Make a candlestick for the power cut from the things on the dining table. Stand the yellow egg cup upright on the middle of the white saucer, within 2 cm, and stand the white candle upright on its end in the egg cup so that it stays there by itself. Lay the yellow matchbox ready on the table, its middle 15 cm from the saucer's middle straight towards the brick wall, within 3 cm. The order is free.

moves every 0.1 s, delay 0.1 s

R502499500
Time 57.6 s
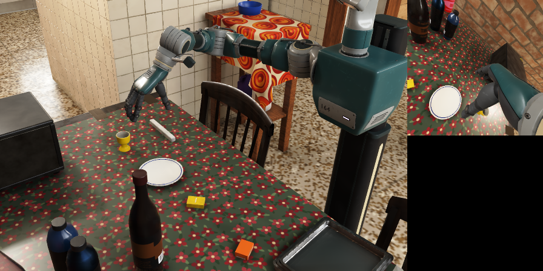C533 R460654519499600499418499443096t515488623i521606624m504606625r487607622l472604602e513632606

hold
Ri501500500r500489501l500498501
Ri502500500m501500500r500458494l502476507
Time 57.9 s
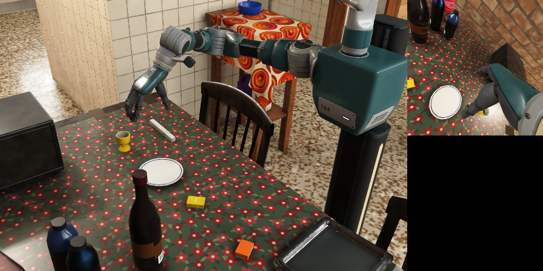C533 R460654520499600499418499443096t515488623i521606624m504606625r487604622l472604603e513632606

Ri502500500m502500500r502437467l506446496
Rm502500500r503450448l507440468
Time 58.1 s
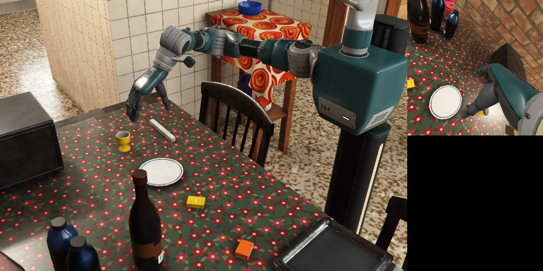C533 R460654520499600499418499443096t515488623i523605624m505606625r487576620l473588608e513632606

Rl505463455
Rl501490465
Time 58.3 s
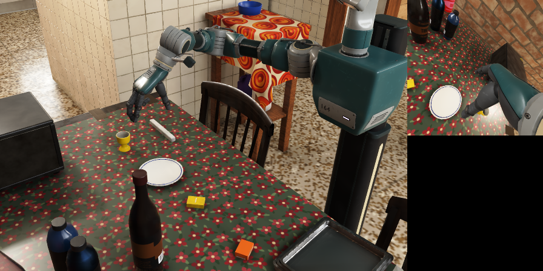C533 R460654520499600499418499443096t515488623i523605624m506606625r490540580l478541586e513632606

Rl500500486
Ri500498501r500501495l500501494
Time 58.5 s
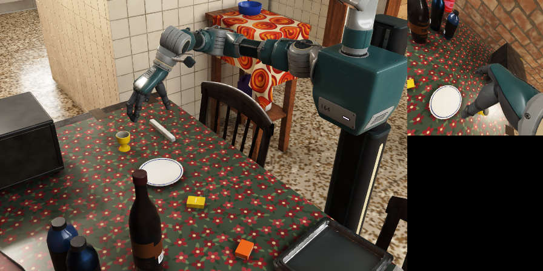C533 R460654520499600499418499443096t515488623i523606624m506606625r490539571l478538564e513632606

R503502498500499500500t500506501i500491501m500494500
R505505495500497500500t500511501i500486501m500488500
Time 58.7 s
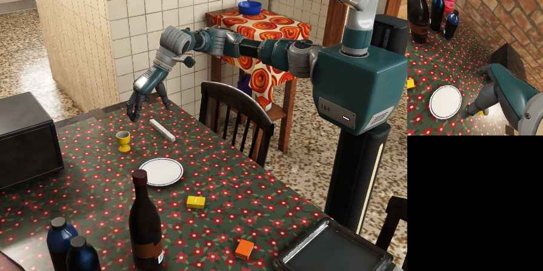C533 R460654520499600499418499443096t515488623i523604625m506606625r490540568l478539561e513632606

R510511491500494500500t500512501i501488500m500488500
R515518486500490500500t500513500i501490500m500488500
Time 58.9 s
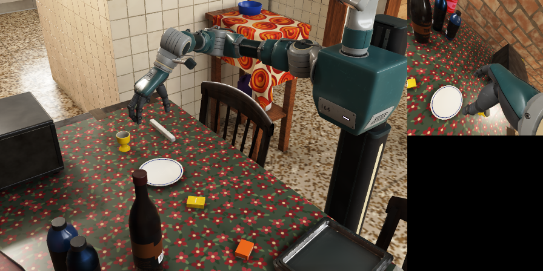C533 R461656518500600500420499441084t515496624i523593626m506597625r490540566l479539560e513632606

R521526480500487500500t500512500i500489500m500488500
R525532476500484500500t500513500i500490500m500488500
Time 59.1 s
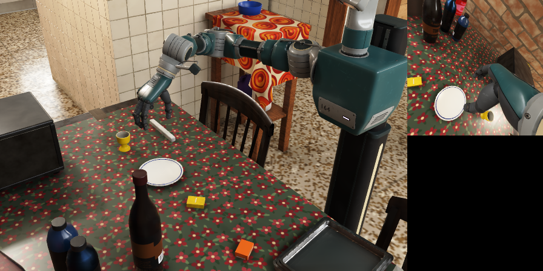C533 R465661515500600500425500434070t515504624i524588626m506590625r490540566l479539560e513633606

R527535474500482500500t500506500i500496500m500495500
R527535474500482500500t500504500i500498500m500495500
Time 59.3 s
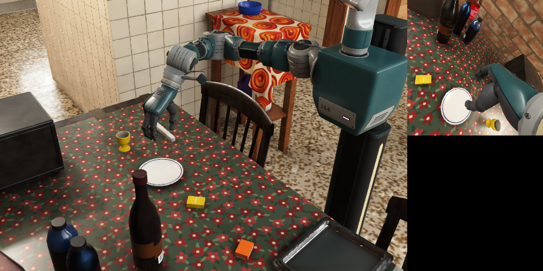C533 R470668509500600500434500425055t515511624i524581626m506583625r490540566l479539560e512635605

R526533475500482500500t500504500i500497500
R526533475499483500500t501516498i499490499m500491498r500500497l500500498
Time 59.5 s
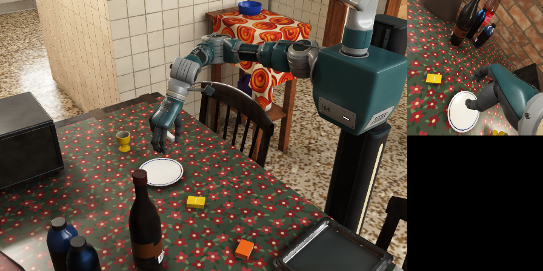C533 R476677503500600500447500415051t515514624i524580626m506580625r490540566l479539560e511639602

R526533475499483500500t500503500i500498500m500498500r500500499l501500500
R526533475500483500500t500496500i500503500m500501500r500500501
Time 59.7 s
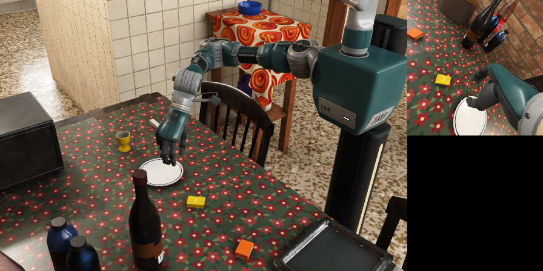C533 R482685497500600500459500409038t516522624i523574625m506576624r490540565l479539559e510642600

R525534476500483500500l500500501e494514484
R524535477500484500500r500500501e495515485
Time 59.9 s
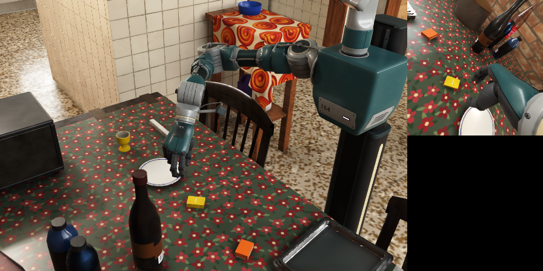C533 R487692492500600500471500404048t515515624i524579625m506578625r490540566l479539560e508645596

R520531481500487500500t500499500e496514486
R515525487500491500500
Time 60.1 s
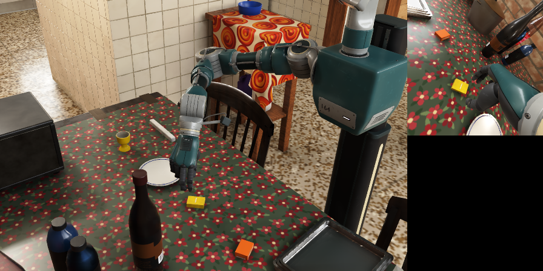C533 R490698488500600500479500402050t515514624i524579625m506579625r490540566l479539560e508647594

R509518493499495500500
R504511497499498500500
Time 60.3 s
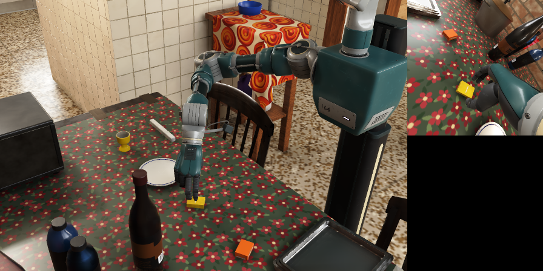C533 R493703486500600500484500401050t515514624i524579625m506579625r490540566l478539560e507650591

R502505500
hold
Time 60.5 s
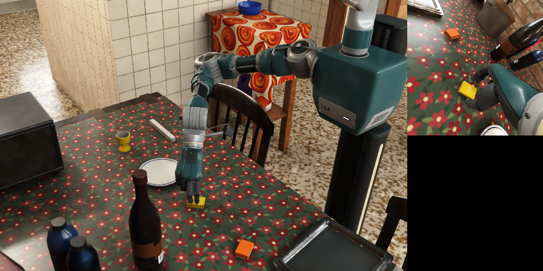C533 R493705485500600500485500401050t515514624i524579625m506579625r490540566l478539560e507651591

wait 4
R502499499
hold
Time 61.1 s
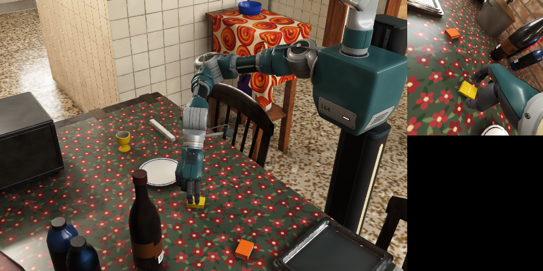C533 R493705486500600500485500401050t515514624i524579625m506579625r490540566l478539560e507651591

hold
R501500500i500499500
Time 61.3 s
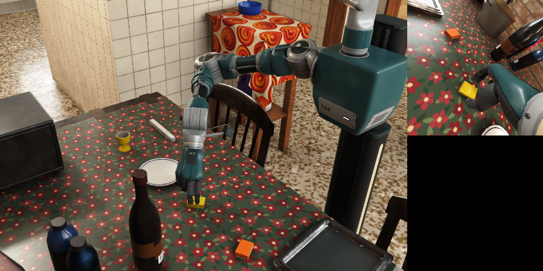C533 R493705485500600500485500401050t515514624i524579625m506579625r490540566l478539560e507651591

R501503500
R500508500
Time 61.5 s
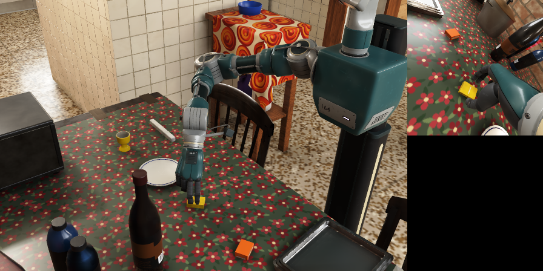C533 R493705485500600500485500401050t515514624i524579625m506579625r490540566l478539560e507651591

R500513500
R500515501500500501500t500503500i500497500m500498500
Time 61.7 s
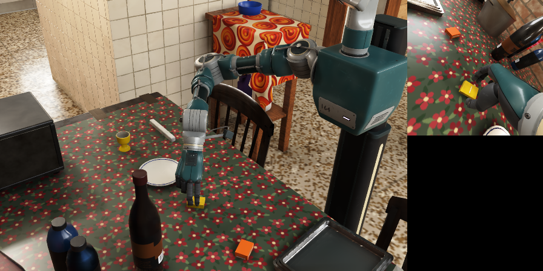C533 R493707485500600500485500401049t515514624i524579625m506579625r490540566l478539560e507652591

R500511500t500509500i500492500m500492500
R501506500t500512500i500489500m500489500
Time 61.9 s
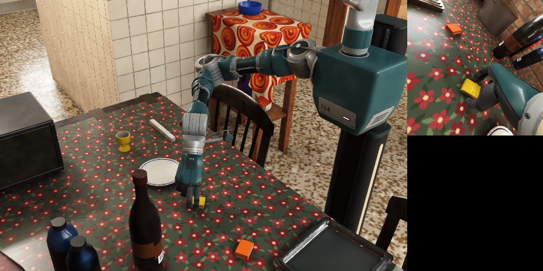C533 R493711486499600500485500401046t515516624i524577625m506578625r490540566l478539560e508653591

Rt500504500i500498500m500499500r500500499
R501501500t500498500i500499500m500499500r500501500
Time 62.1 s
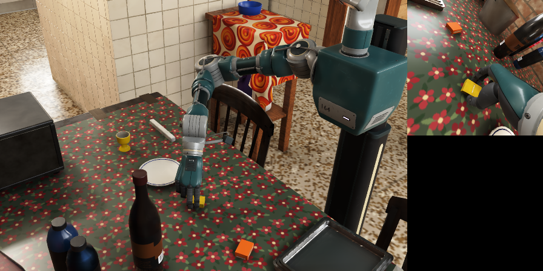C533 R493712486499600500485500401033t515522624i524571626m506571625r490540566l478539560e508654590

Rt500503499i500497499m500498499r500500499
Rt501509498i500493499m500494499r500500497l500500498
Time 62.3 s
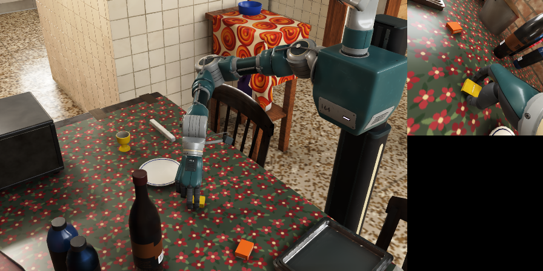C533 R492712486499600500485500401036t515521624i524571626m506572625r490540566l478539560e508654590

Rt501514497i499492498m500493498l501500497
Rr500500497
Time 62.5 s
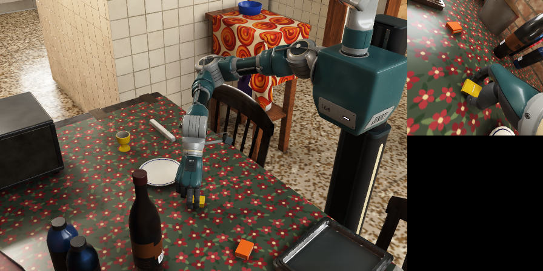C533 R492712486499600500485500401032t515523624i524569625m506570625r490540564l478539558e508654590

Rt501514497m500494498r500500497l501501497
R502496499r500500497
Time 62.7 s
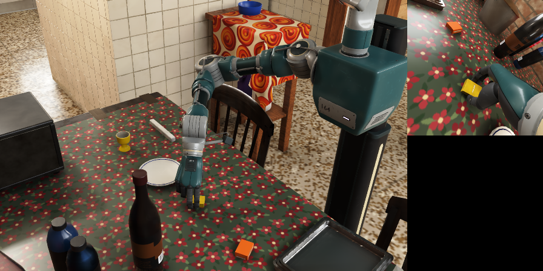C533 R492712486499600500485500401032t515523624i523569625m506570625r490540562l479539557e508654590

R501491499r500500497l500500498
R500485500r500500497l500500498
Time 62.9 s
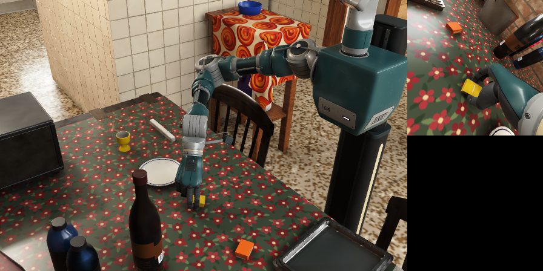C533 R493711485499600500485500401032t515523624i523569625m506570625r490540561l479540555e508654590

R498481501500501500500
R491481502500504500500r500501498l500501498
